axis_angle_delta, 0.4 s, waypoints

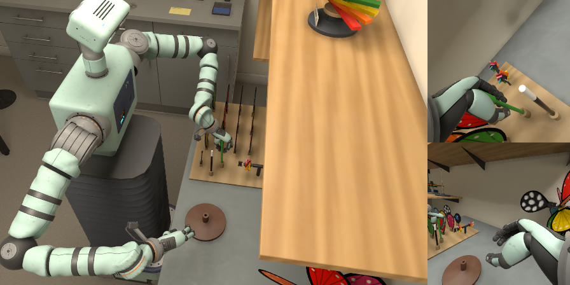R 334 -342 1024, 5 69 -72, 96 18 23, 26, tips 13 20 104, 20 59 106, 5 58 105. L 413 114 881, 0 0 -100, -100 0 0, 10, tips 13 -26 105, 20 -47 106, 5 -50 105. Base. Camera 468 -821 1994, -7 65 -75, 99 14 3

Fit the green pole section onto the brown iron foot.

right position: 0.0 0.0 0.0; gripper: 2.6; thumb: 0.0 0.0 0.0; index: 0.0 0.0 0.0; middle: 0.0 0.0 0.0
left position: -0.1 0.0 0.0; gripper: 0.1; thumb: 0.0 -0.3 0.0; index: 0.0 0.6 -0.1; middle: 0.0 0.7 0.0
base: 0.0 0.0 0.0
